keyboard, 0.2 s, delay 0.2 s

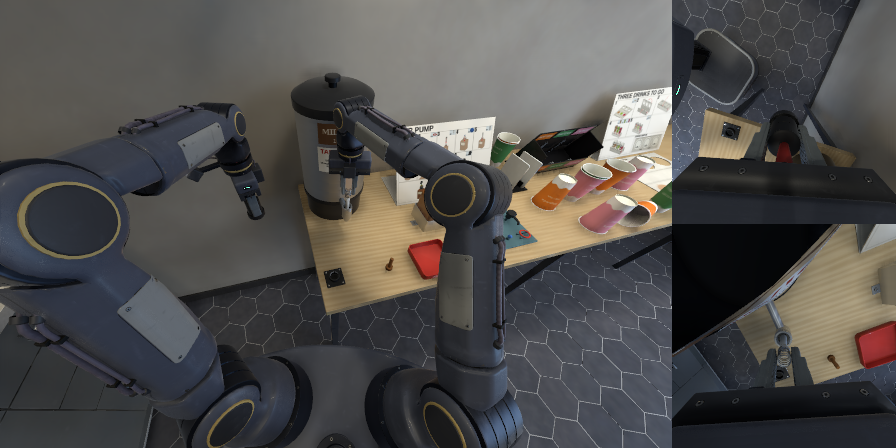R 38 453 515, 1 100 0, 100 -1 -6, 19. L -218 425 418, 0 100 0, -49 0 87, 36. Base. Camera 672, 0 77 64, 100 0 0

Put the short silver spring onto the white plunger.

R> f16 x8 L> x10
